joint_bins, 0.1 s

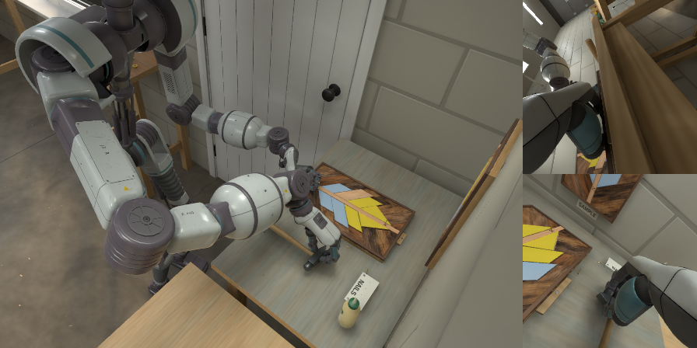R joints 87 36 -105 102 34 -74 96, 705 -99 904, 3 -5 -100, 97 -23 4, 14, tips 22 41 152, 33 75 154, 9 76 154. L joints -2 12 1 107 100 -37 -164, 613 164 896, 100 -6 -7, 4 98 -19, 0, tips 23 -51 132, 28 -64 135, 9 -55 81. Torso joints 557. Base. Camera 787 -750 1897, -27 63 -73, 90 43 3

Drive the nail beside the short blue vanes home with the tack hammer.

129 133 131 130 134 138 124 0 128 128 128 128 128 128 128 128 128 128 128 128 128 128 128 128 0 128 128 128 128 128 128 128 128 128 128 128 128 128
